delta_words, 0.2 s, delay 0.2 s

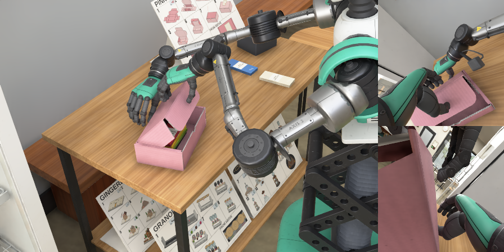R -194 971 1273, -21 91 -37, -44 -43 -79, 31, tips 14 24 124, 21 70 125, 4 70 125, -13 71 122, -27 73 109. L -84 873 1254, -12 99 3, 94 12 -32, 50, tips 15 -15 124, 21 -79 125, 4 -80 125, -13 -82 122, -27 -84 110. Base. Camera 1040, -4 62 79, 100 6 0

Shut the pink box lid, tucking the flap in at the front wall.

R right 0 tipaway 0 open 1t504499501m500500500r500500500l500500500 L right 4 down 19 near 2 tipaway 3 tipleft 8 close 4t501497500i500503500m500503500r500508500l500508500 B500500500
